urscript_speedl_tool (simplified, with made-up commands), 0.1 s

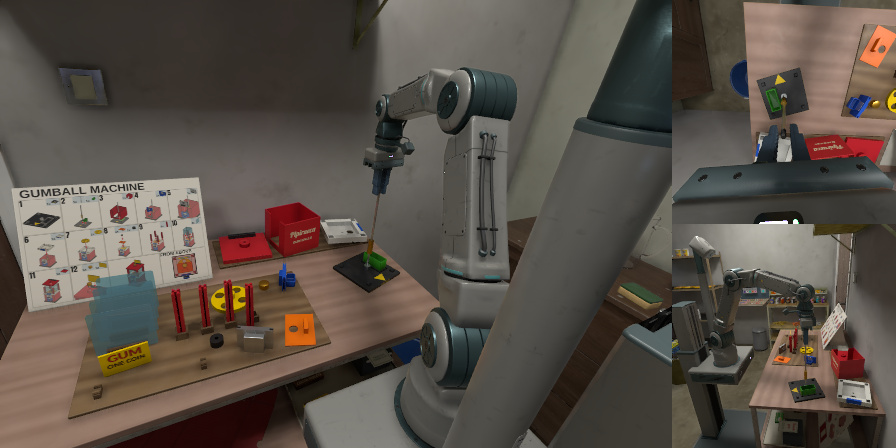R 156 326 889, 0 100 0, -83 0 -55, 16. Base. Camera 615, 4 45 89, 100 -9 0

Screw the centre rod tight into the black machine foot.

speedl(in_tool([-0.008, -0.002, 0.001, 0.01, 0.00, -2.27]), a=5)
rq_move(218)
set_base([0.000, 0.000, 0.00])
